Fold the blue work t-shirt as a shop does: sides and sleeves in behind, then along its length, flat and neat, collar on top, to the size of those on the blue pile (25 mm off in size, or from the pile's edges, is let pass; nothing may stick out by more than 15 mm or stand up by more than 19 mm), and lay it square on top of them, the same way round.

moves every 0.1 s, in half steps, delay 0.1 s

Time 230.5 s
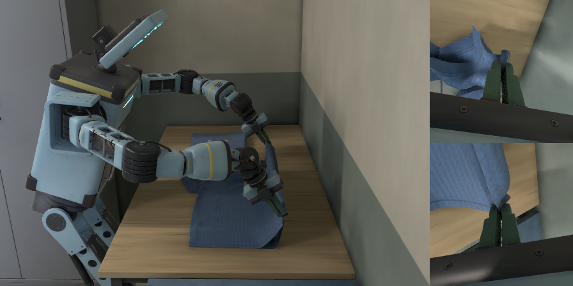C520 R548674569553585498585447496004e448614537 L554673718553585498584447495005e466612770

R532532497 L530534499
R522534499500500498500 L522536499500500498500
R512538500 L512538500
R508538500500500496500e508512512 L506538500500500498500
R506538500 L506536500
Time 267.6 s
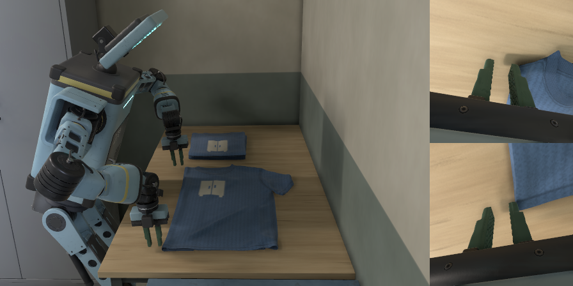C520 R448700573508600500600492495025e401613516 L454698734508600500600492494025e424617802

R500468500503500516500 L500468498501500516500
R504468500502500514505 L502468500500500514505
R518468499500500508500e520490503 L520470499500500508500
R536470499500500502504 L536472499500500504504
R544472499 L544472499
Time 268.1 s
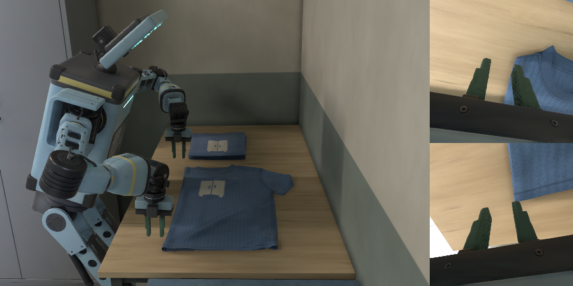C520 R449691572495600501600505495030e404612516 L455689734495600501600505494030e426614802

R544474499500500502504 L544472499500500500504
R544472499 L544472499e520484495
R544472499500500500504 L544472499500500500504
R542472497 L544472499500500500500
R542472499 L540474499
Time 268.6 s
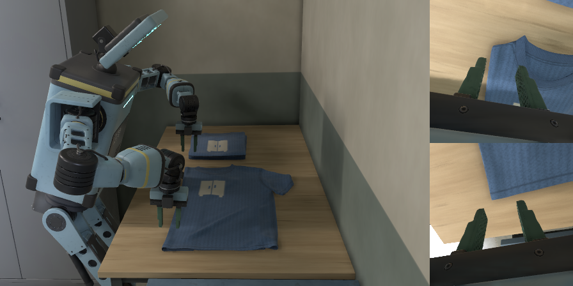C520 R461683572494600501600506494042e411611517 L467682734495600501600505494042e432611799

R526484499 L524484499
hold
hold
hold
hold
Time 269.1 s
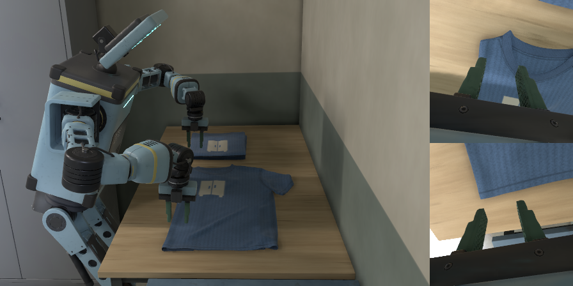C520 R467679572495600501600505495042e415610518 L473678733495600501600505494042e435610798

hold
R538506499498500498500 L542506497500500498500
R576512500498500496500 L582514491
R594516499500500496500e563504524 L600518489500500498500
R594514499500500496500e561502526 L598516489500500496500
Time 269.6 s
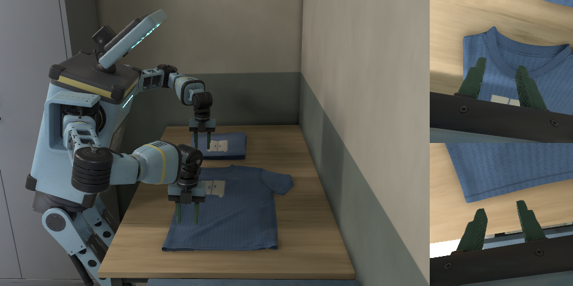C520 R477681572496600500600504494042e421611520 L484680732496600501600504494042e440611795

R590512499e561504530 L594512489500500494500
R586514499498500496500e559508532 L594514489
R590514499498500494500e557508534 L598514489500498496500
R588516499e553510536 L592518491500498496500
R572520500500500496500e543510533 L572524494500500496500
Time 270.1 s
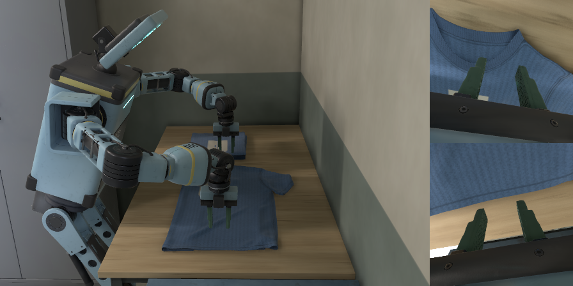C520 R502685572499600499600501495042e437613529 L510684729499600500600501495042e455613783

R552528500 L552532498
R542536499 L542536501
R542534497 L542534499
R544534497 L542534499
R540530499 L538534499e521512467
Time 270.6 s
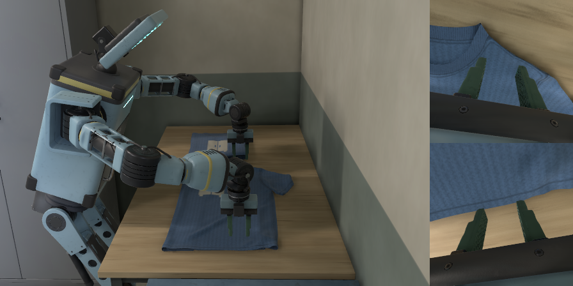C520 R515693571500600499600500494042e448617537 L524692728500600500600500494042e463618773

R524518499 L524520499
R508506500
L500498500
hold
R500502500
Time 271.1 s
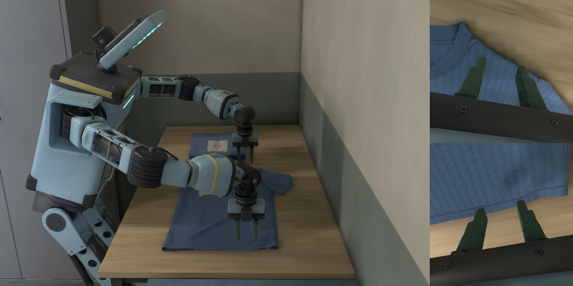C520 R520697571500600499600500494042e452620542 L528695728500600500600500494042e466619768

R500510498 L500510498
R500518498 L500520494
R498524500 L500524492
R500522500 L500524492
R500522500 L498524492
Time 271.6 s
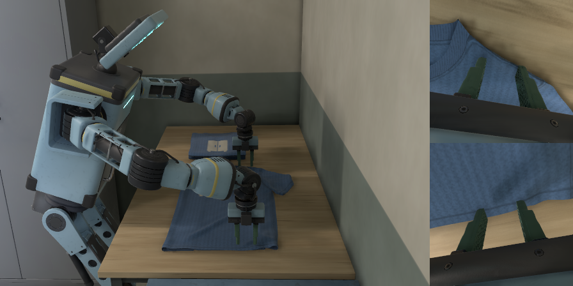C520 R520701571500600499600500495042e452621542 L528699727500600500600500495042e466621767

R500520500502498500500 L498522494
R500514500 L500514496
hold
L500500500
hold
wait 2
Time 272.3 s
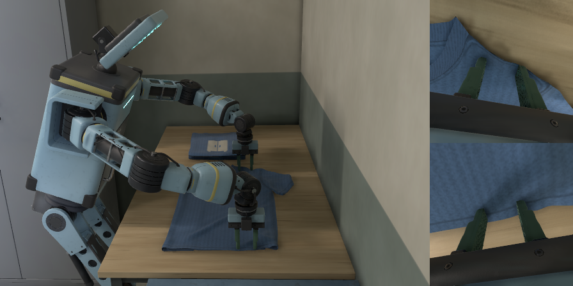C520 R520704571500600500600500495042e452623543 L528703726500600500600500494042e466623766

hold
R500502500 L500504500
R500504500 L500506500
R500508502 L500508500
R500508502
R500508500
R500508500500500500494 L500508500500500500494
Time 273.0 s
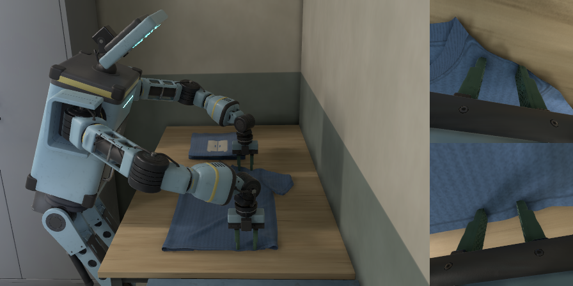C520 R520705571500600500600500495042e452624543 L528703726500600500600500495042e466624765

hold
L500506500
hold
R500506500500500500495 L502506500500500500495
hold
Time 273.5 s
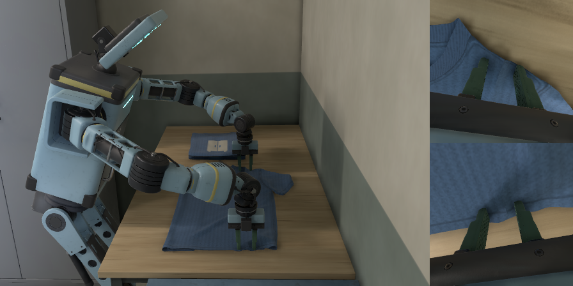C520 R520705571501600500600499495032e452624543 L528703726500600500600500495032e466624765

R500506500500500500495 L502506500500500500495
hold
R500506500500500500494 L500506498500500498495
hold
R500508500500500502495 L500506500500500500495
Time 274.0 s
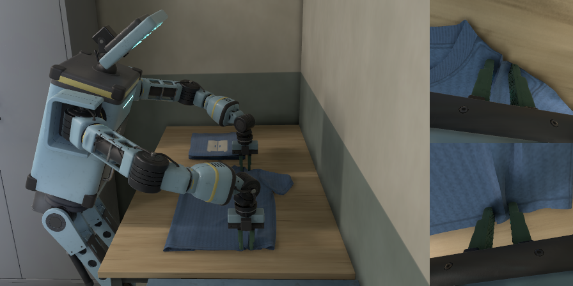C520 R520705571501600500600499495022e452624543 L528703726500600500600500495022e466624766

hold
R500506500500500500495 L502508500500500500494
hold
R500508500500500500495 L500508500500500500495
L500506500
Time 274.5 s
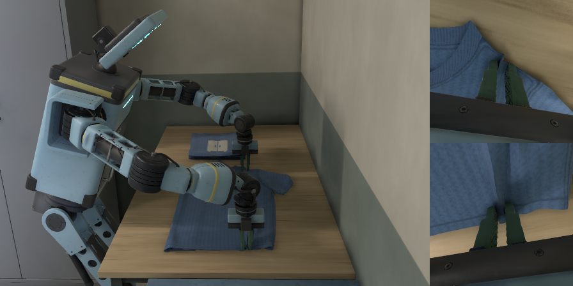C520 R520705571501600500600499495007e452624543 L528703726500600500600500495006e466624766

R500508500500500502497 L500506500500500500497
hold
R498508500 L500508500
R498506500500500500500
R498506500500500500497
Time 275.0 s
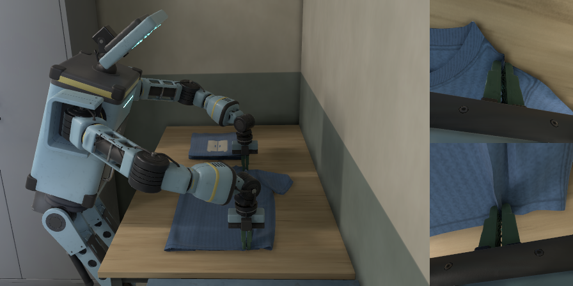C520 R520705572500600500600500495004e452624543 L528703726500600500600500495004e466624766

hold
hold
R494494498 L496494500
R488482498500500502500 L490480502
R488470498 L488470502
R484468499 L486468502500502502500
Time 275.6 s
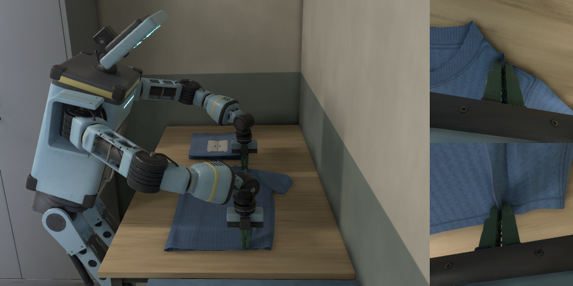C520 R519703571500600500600500495004e451623542 L527701726500600500600500495004e466623767

R474464499500500502500 L476466503
R464462501500500504500 L466460501500500502500
R458460501 L458458501500500504500
R456460501500500504500 L456460501
R456460501 L458460501500500504500e483474527
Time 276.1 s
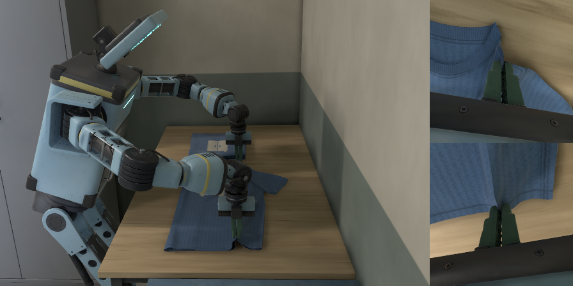C520 R511693571499600500600501495004e445618535 L520691727499600500600501494004e462618774

R456462501500500504500 L458460501e483472525
R456462501500500504500 L458460501500500504500
R458460501500500504500 L458460501
R458460501500500504500 L458460501
R458460501500500504500e475478483 L458460503500500504500
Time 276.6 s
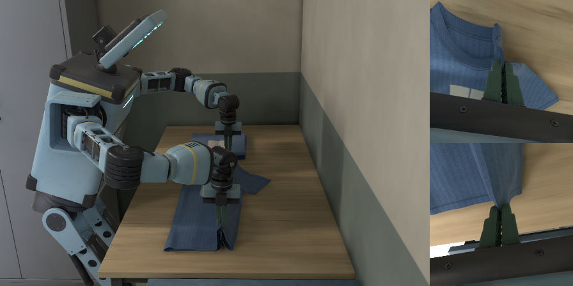C520 R499682572496600500600504495004e438613529 L508680727496600500600504495004e457612781

R456462501 L458460501
R458460501500500504500 L460460501500500504500
R458460501 L460458501
R458460501502500504500 L458460501500500504500
R458460501500500504500 L458460501
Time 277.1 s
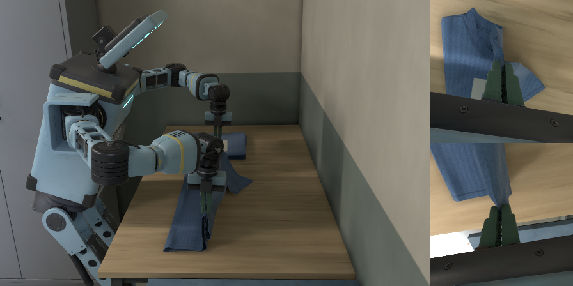C520 R488671572494600500600506495004e430609524 L497669727494600500600506495004e451607787

R458460501500500504500 L458460501500500504500
R458460501500500504500 L458458501
R458462501500500504500 L460460503500500504500
R464470501 L466470501e484482511
R470478501500500504500 L470478501
